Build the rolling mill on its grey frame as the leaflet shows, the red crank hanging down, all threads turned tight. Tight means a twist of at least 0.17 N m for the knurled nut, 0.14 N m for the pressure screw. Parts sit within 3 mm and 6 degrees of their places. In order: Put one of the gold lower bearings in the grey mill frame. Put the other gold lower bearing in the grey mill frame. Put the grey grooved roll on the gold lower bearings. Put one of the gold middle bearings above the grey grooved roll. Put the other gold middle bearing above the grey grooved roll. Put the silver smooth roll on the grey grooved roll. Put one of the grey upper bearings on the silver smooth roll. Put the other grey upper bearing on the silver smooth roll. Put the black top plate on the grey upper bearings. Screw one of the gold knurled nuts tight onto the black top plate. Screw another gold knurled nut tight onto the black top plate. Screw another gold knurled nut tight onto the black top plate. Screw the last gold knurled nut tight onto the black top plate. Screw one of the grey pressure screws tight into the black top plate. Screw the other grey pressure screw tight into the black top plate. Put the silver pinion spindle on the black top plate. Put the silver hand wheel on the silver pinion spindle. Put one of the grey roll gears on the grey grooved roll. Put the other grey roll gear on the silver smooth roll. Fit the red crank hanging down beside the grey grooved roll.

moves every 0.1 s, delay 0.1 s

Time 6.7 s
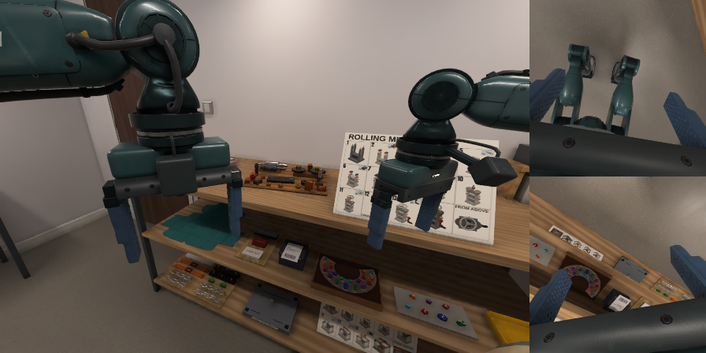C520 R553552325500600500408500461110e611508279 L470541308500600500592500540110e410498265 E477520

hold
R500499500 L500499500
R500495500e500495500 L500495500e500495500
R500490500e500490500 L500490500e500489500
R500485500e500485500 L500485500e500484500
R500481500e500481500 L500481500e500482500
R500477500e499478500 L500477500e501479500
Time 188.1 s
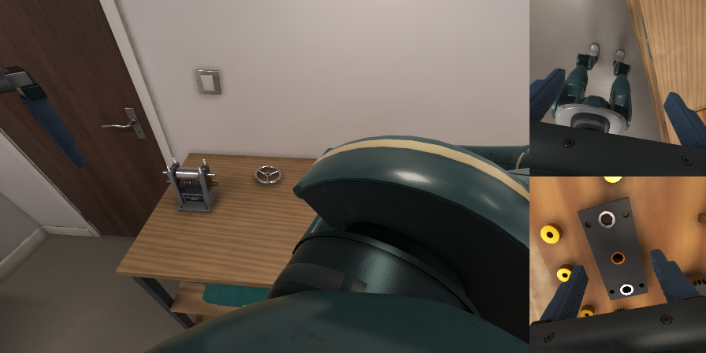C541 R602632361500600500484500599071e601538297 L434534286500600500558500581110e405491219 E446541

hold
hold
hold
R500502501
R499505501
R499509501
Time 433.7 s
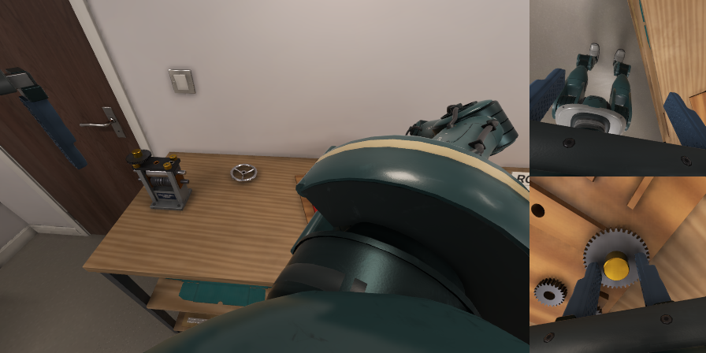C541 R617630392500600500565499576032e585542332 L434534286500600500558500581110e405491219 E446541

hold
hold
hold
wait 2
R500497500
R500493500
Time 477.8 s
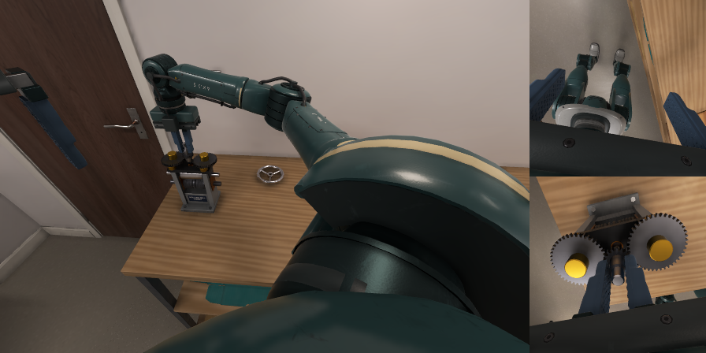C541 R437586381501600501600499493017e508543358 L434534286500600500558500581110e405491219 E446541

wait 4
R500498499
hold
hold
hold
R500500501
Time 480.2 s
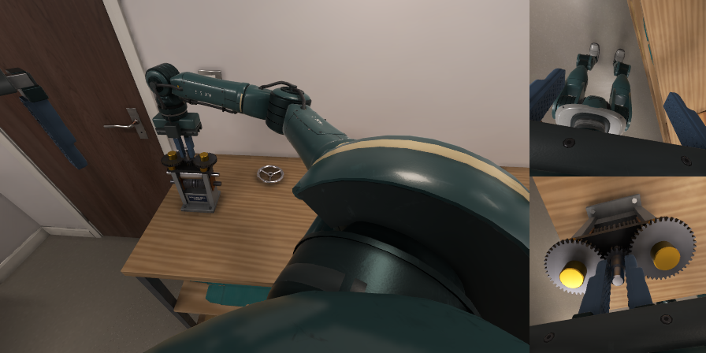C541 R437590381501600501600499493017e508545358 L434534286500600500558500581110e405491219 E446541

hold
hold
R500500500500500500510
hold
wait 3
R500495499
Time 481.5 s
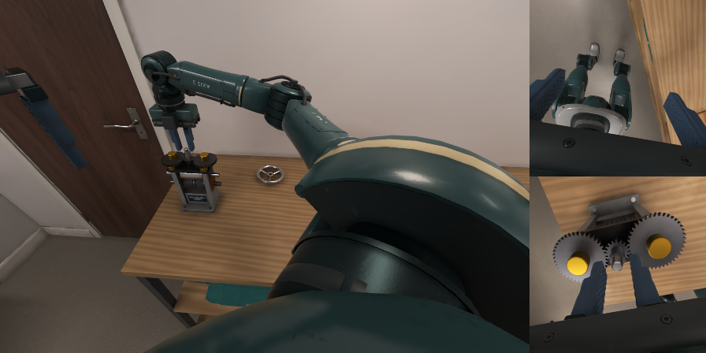C541 R437582381501600501600499493027e507541358 L434534286500600500558500581110e405491219 E446541

R500492500
R500497500
hold
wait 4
R500501500
hold
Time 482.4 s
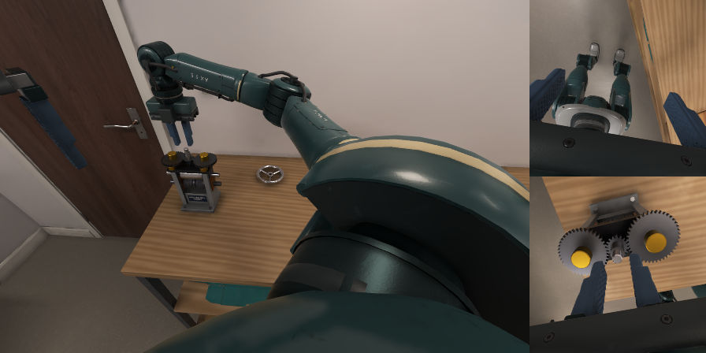C541 R437580381501600501600499493027e507540358 L434534286500600500558500581110e405491219 E446541

hold
hold
R505499503500500500503
R512498507500500500505
R523499513
R533502517499500501500
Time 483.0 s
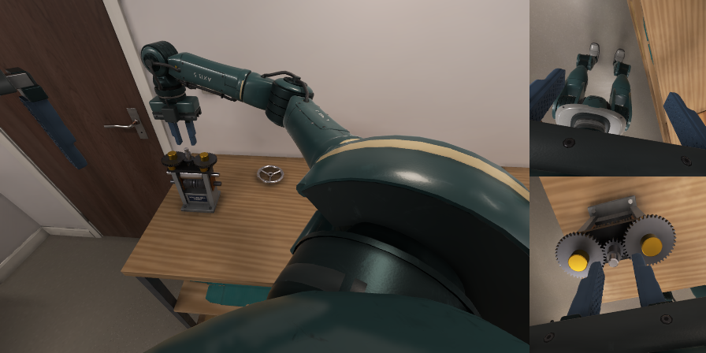C541 R440579383501600501600499493032e511540359 L434534286500600500558500581110e405491219 E446541

R541511521
R545520524500500500504
R545530524
R543537522
R541542521
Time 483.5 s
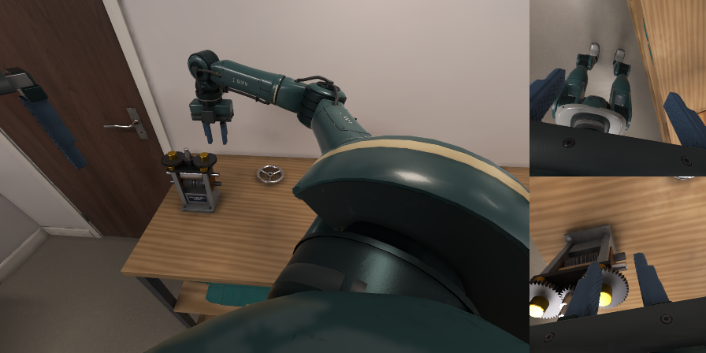C541 R463590395500600501600500493036e531545360 L434534286500600500558500581110e405491219 E446541

R540544521
R539544521
R539545521500500500503
R539544520
R538543520
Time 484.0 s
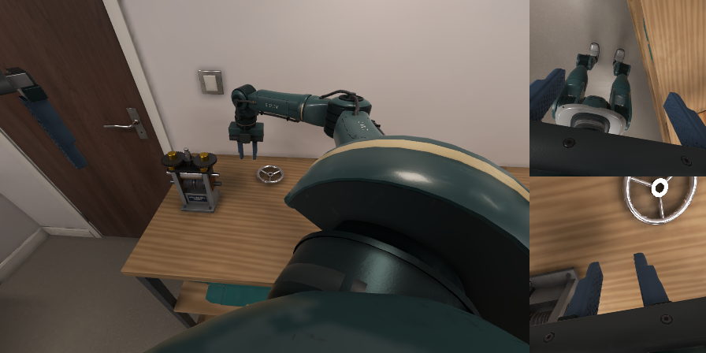C541 R485614406500600500600500493039e542550358 L434534286500600500558500581110e405491219 E446541

R535539518
R529533515
R522524511
R513515507
R506507504500499500500
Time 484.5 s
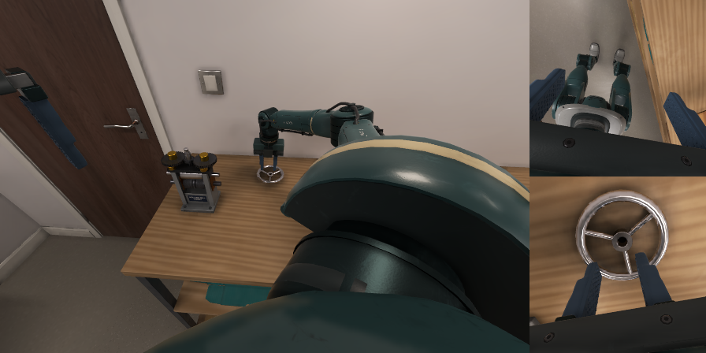C541 R501632414500600500600500493039e544554357 L434534286500600500558500581110e405491219 E446541

R502502501
hold
hold
R500502500
R500506500500501500500
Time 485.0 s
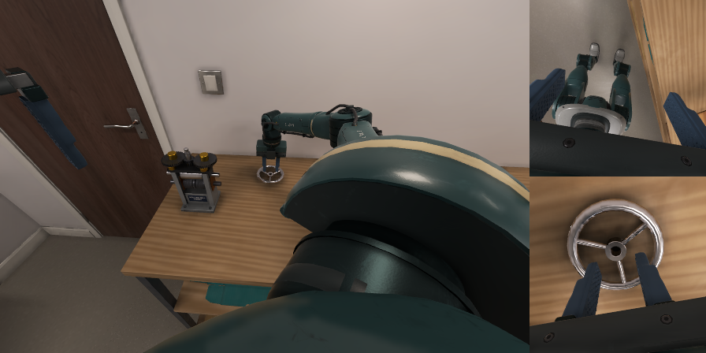C541 R502633415500600500600500494039e543555357 L434534286500600500558500581110e405491219 E446541

R499511499
R500514499501501500500
R499515499
R500515499
R500511500
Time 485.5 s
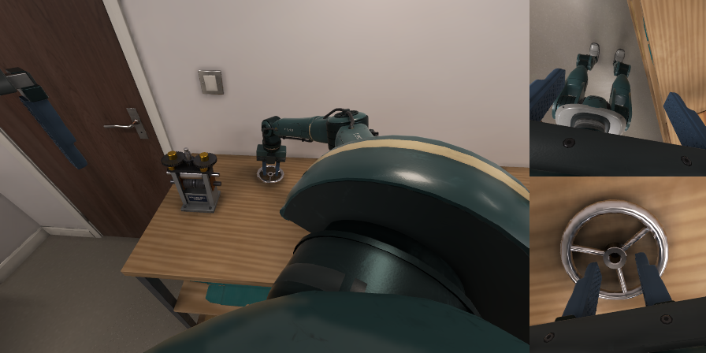C541 R501640414500600500600500493039e541558356 L434534286500600500558500581110e405491219 E446541

R500506500
hold
R500501500
R500500500500500500471
R500500500
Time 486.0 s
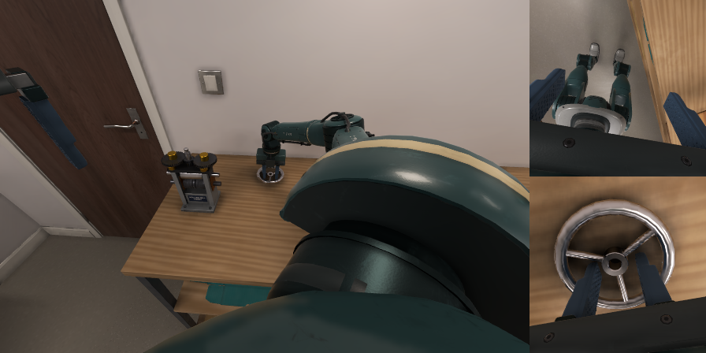C541 R502642414500600500600500493038e541558356 L434534286500600500558500581110e405491219 E446541

hold
hold
hold
hold
R500494500
R499487499
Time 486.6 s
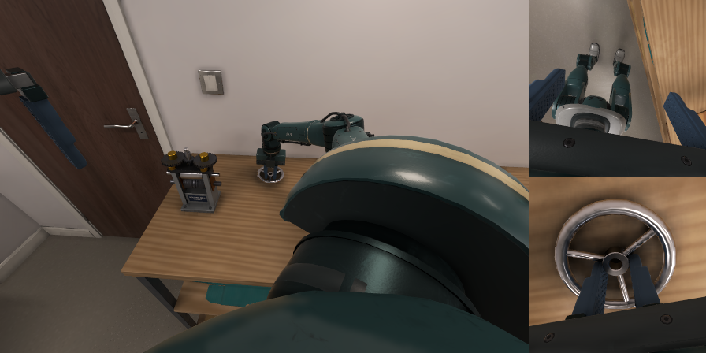C541 R502642414500600500600500493026e541558356 L434534286500600500558500581110e405491219 E446541

R493475497500502500500
R487463493500503500500
R479454489500504500500
R473451486500506500500
R468449483500508500500e498484503
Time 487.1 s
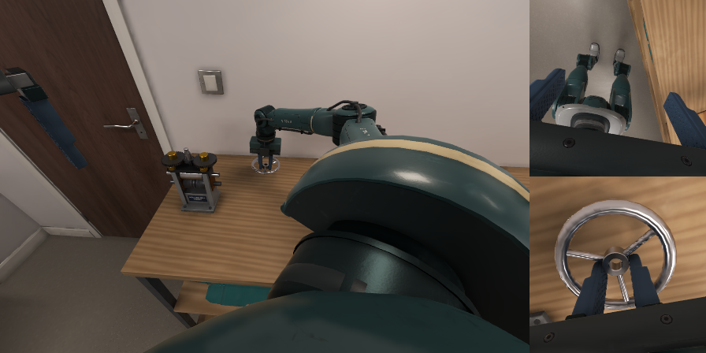C541 R493622409500600501599500486026e545551357 L434534286500600500558500581110e405491219 E446541

R466448481499508500500
R464449481499508500500
R463450481500508500500
R462452480500508500500
R460455478500509500500
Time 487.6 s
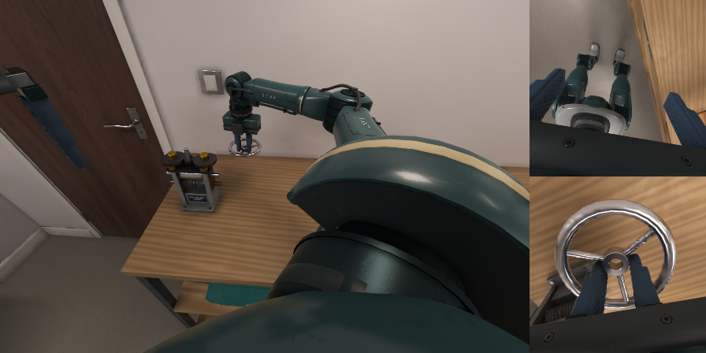C541 R474595399501600501596500470026e537545359 L434534286500600500558500581110e405491219 E446541

R456462476500510500500
R452469475500510500500
R449478473499511500500
R448484473500512500500
R455491476500510500500
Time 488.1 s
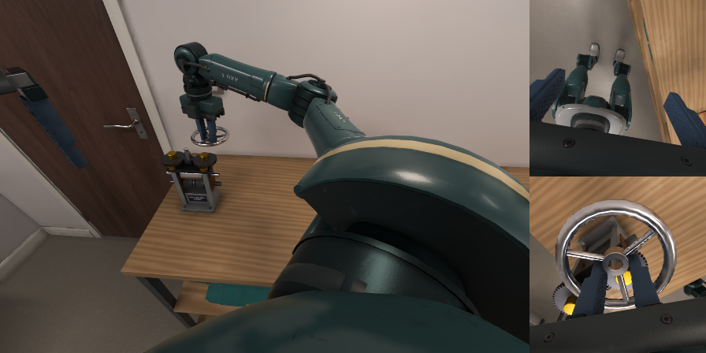C541 R448580385501600500587499451026e516542360 L434534286500600500558500581110e405491219 E446541

R465496481500508501500
R478501488500505501500
R488502494500503500500
hold
hold
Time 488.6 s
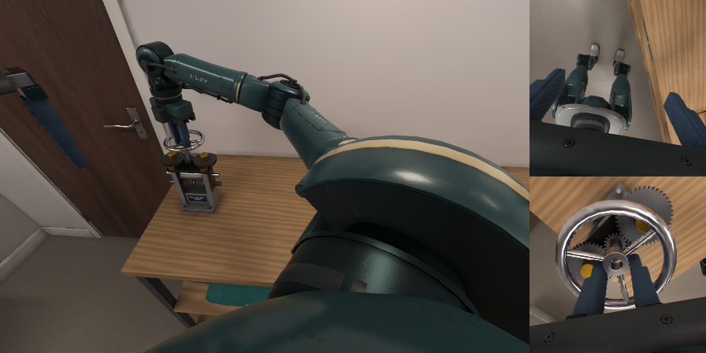C541 R436580379501600500583499444026e506541358 L434534286500600500558500581110e405491219 E446541

hold
R500499499
hold
R499500499
R498500498501500500500
R499502499
R500504499
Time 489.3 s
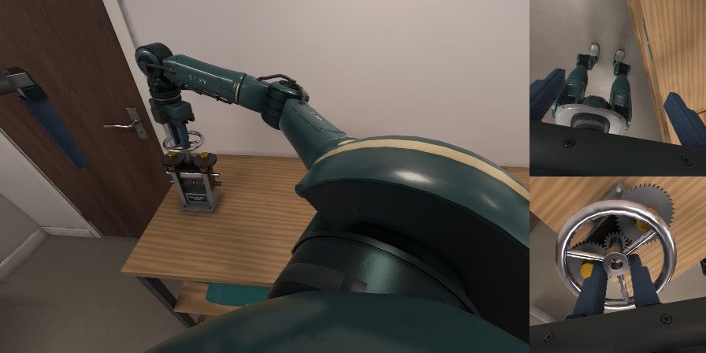C541 R436580379501600501583500444026e506542358 L434534286500600500558500581110e405491219 E446541

R500504500
R500504500
R500504500
R500504500
R500504500
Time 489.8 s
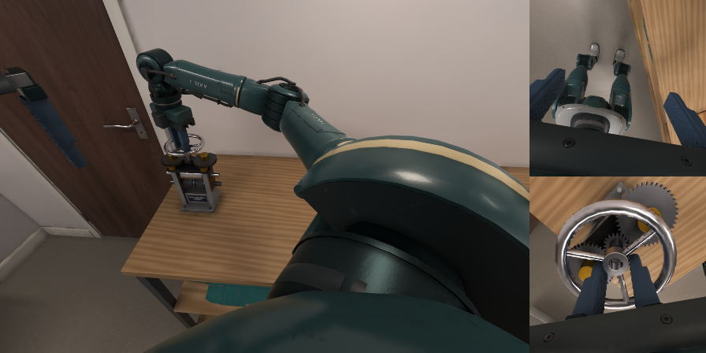C541 R436583379501600501583500444026e506543358 L434534286500600500558500581110e405491219 E446541

R501505499
R501505499
R500504500
R500504500
R500504500
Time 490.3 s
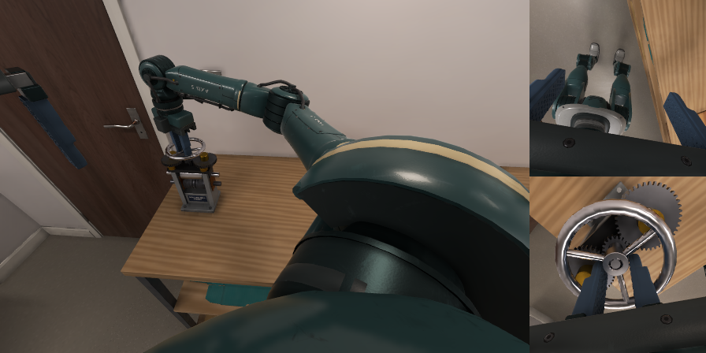C541 R436587379501600501583500444026e507544358 L434534286500600500558500581110e405491219 E446541

R500506500
R500499500
hold
hold
hold
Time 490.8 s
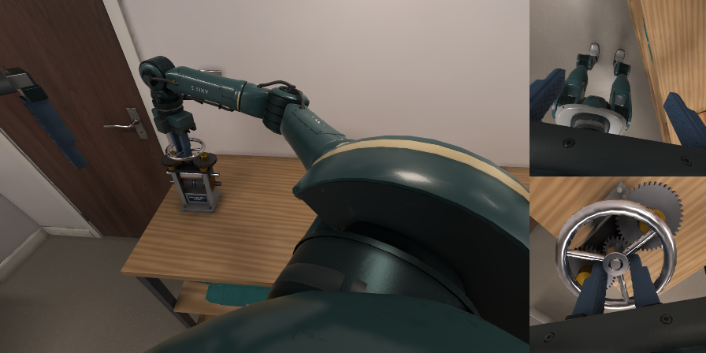C541 R436586379501600501583500444026e507544358 L434534286500600500558500581110e405491219 E446541

hold
hold
R500500500500500500510
hold
hold
hold
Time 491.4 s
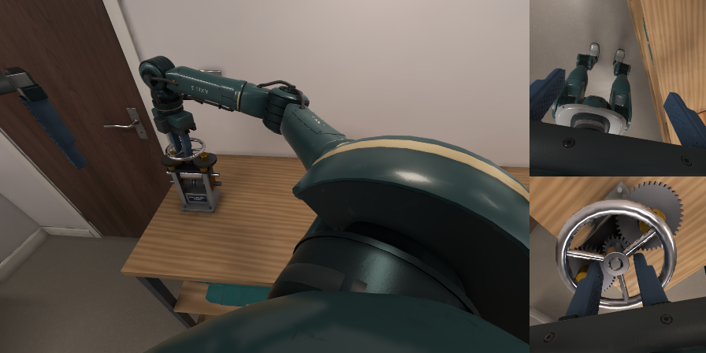C541 R436586379501600501583500444036e507544358 L434534286500600500558500581110e405491219 E446541

R500498500
R500494500
R500490499
R500487499
R500487500
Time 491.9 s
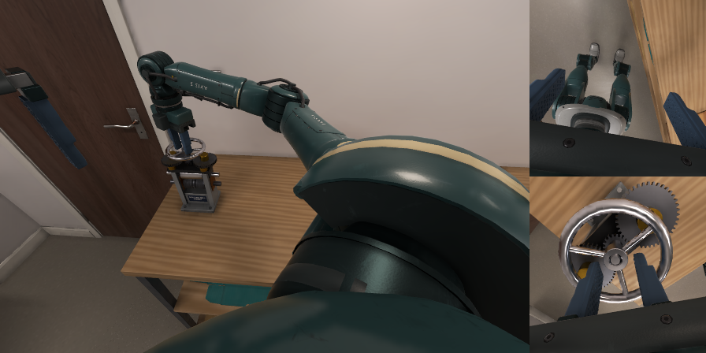C541 R436583379501600501583500444036e506543358 L434534286500600500558500581110e405491219 E446541

R500488500
R500491500
hold
hold
hold
R506499501500501499500
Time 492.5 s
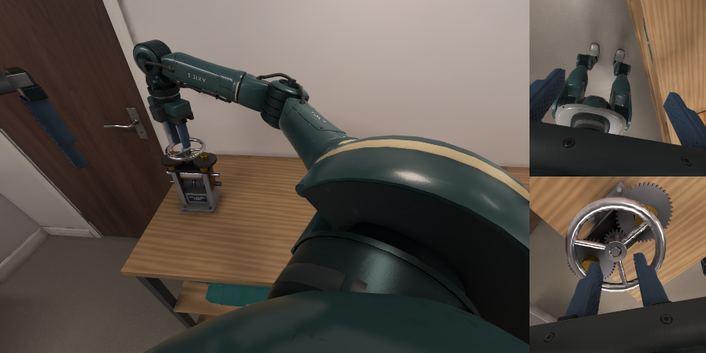C541 R436579379501600501583500444036e506541358 L434534286500600500558500581110e405491219 E446541

R515497503501502499504
R530497506502502498500
R544498508502503496500
R556502509503504494500
R562508510503505494504
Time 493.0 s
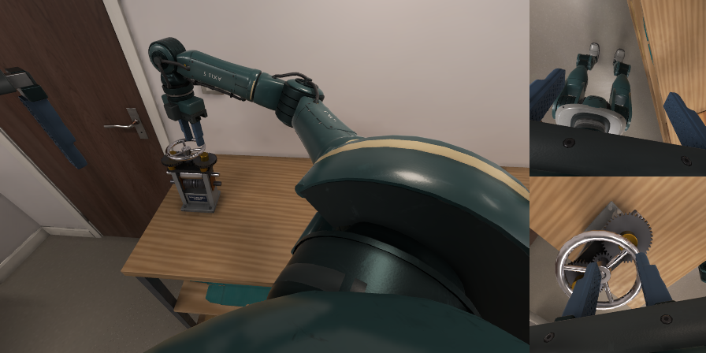C541 R451578382505600504580498440040e521541360 L434534286500600500558500581110e405491219 E446541

R565514511503505494500
R564517511504505493500
R563519511504505493500
R563521511504505494503
R564522511504505494500
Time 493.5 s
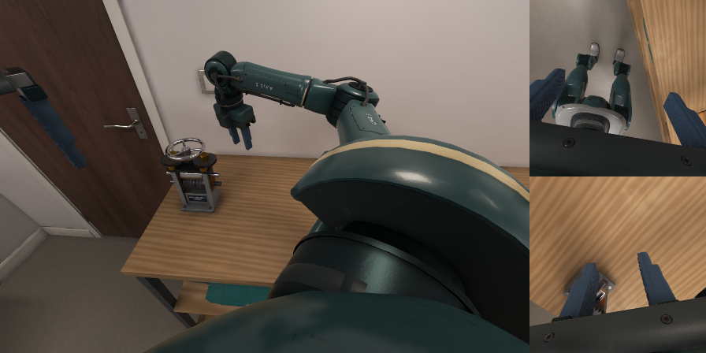C541 R486586388517598510574494433047e549542356 L434534286500600500558500581110e405491219 E446541

R564521511504504494500
R563520511505504494500
R563521510505505494504
R563521510505505495500
R563521511505504495500
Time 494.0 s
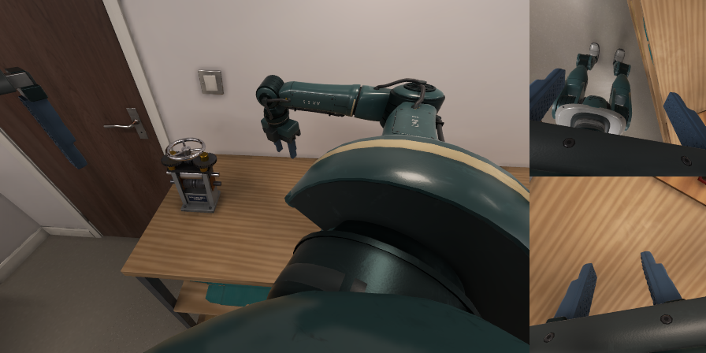C541 R521598393529594517567492426051e571538345 L434534286500600500558500581110e405491219 E446541

R563520511505504494500
R563520511505505494500e521493481
R563520511505505495500
R563521511505504495503
R564521510505504494500
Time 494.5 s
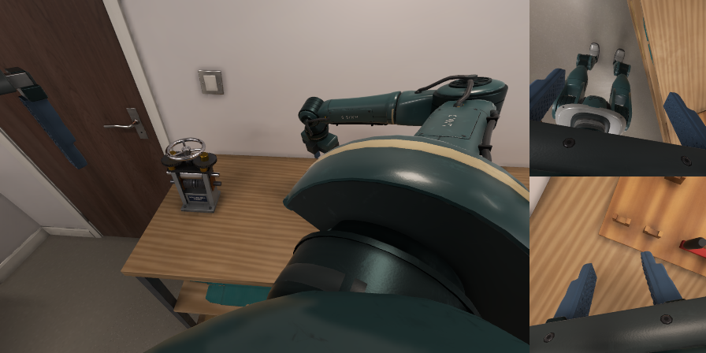C541 R556610399540589522559493420051e582533335 L434534286500600500558500581110e405491219 E446541

R563520510506504495500
R563519511506504495500
R562520511506504495500
R562520511506504495500
R561520510506504495500e497509505
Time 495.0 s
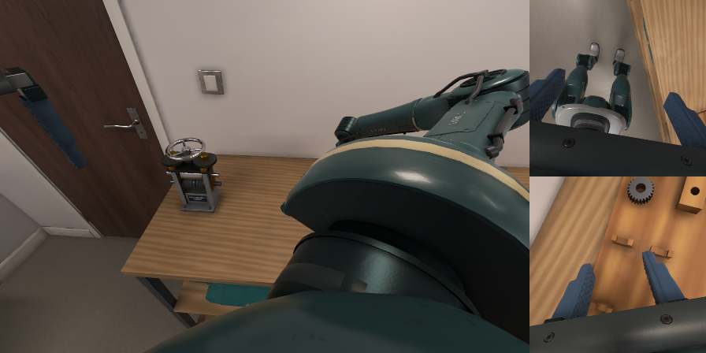C541 R590621405550582528553496415054e583531334 L434534286500600500558500581110e405491219 E446541

R557518509505504495500e494511508
R548516508505503496500
R535511506504502497500
R521507505
R510504502501501499500
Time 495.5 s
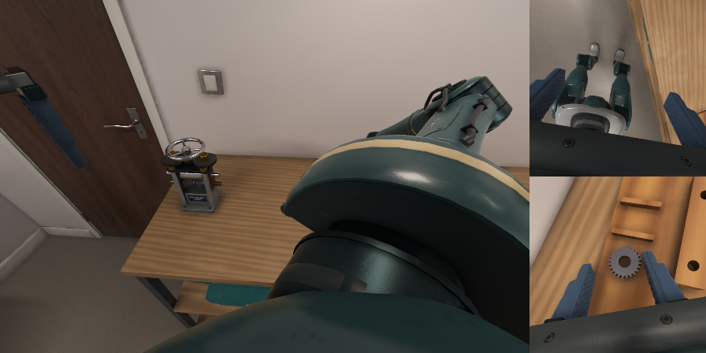C541 R617629409557576531548500412054e579536338 L434534286500600500558500581110e405491219 E446541

hold
hold
R499500500
hold
hold
R500503500
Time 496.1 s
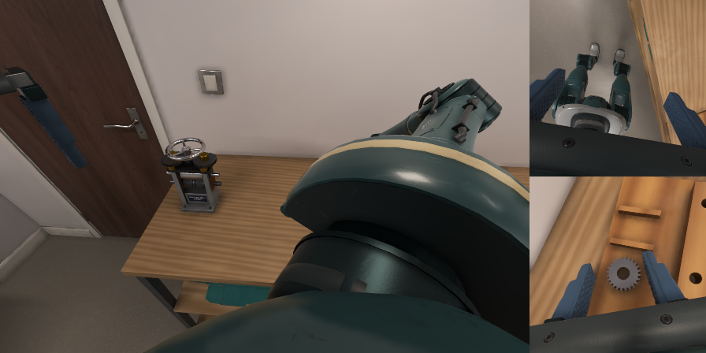C541 R618630410558575531547500412054e579536339 L434534286500600500558500581110e405491219 E446541

R500506500
R500510499
R500513499
R501515500
R500515500
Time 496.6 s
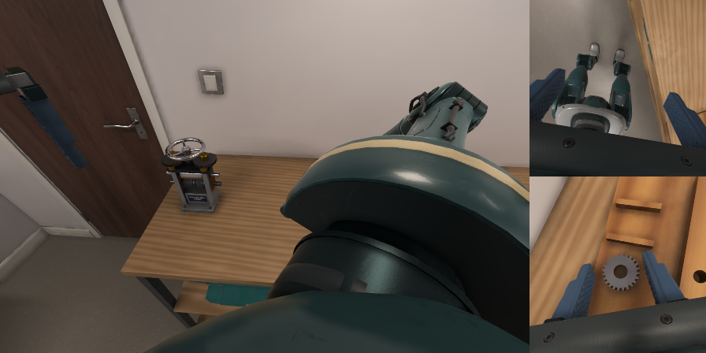C541 R618636409558575531547500412054e575539342 L434534286500600500558500581110e405491219 E446541

R500511500
R500506500
R500503500
hold
hold
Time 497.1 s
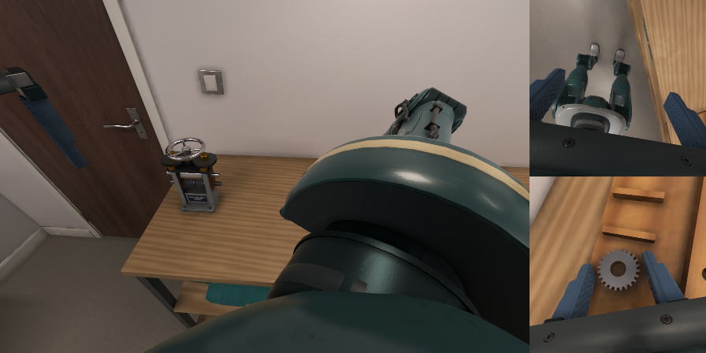C541 R618639409558575531547500412054e572542344 L434534286500600500558500581110e405491219 E446541

R500500500500500500469
hold
hold
hold
hold
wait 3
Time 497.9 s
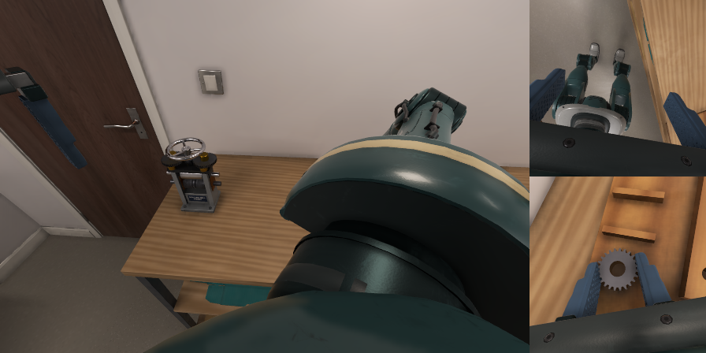C541 R618639409558575531547500412038e572542344 L434534286500600500558500581110e405491219 E446541

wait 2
R499495499
R496489499499499500500
R489482497496495499500e513484489 Le500500501
R478477495492491499500
R464474493488486498500
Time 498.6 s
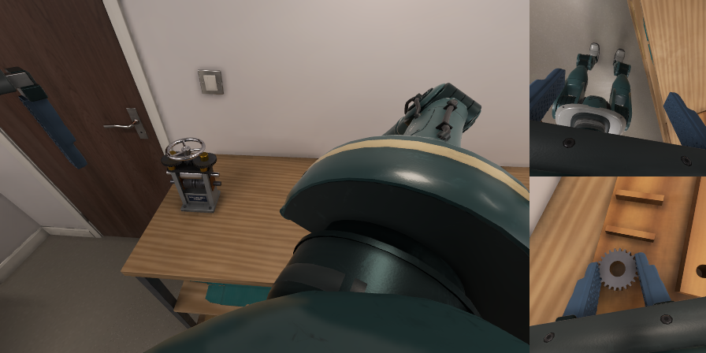C541 R614634408557576531552496414038e578536339 L434534286500600500558500581110e404491219 E446541

R453474491485481497500
R446475489482478496500
R443476488480477496500
R441478488480477497500
R440478488480476497500
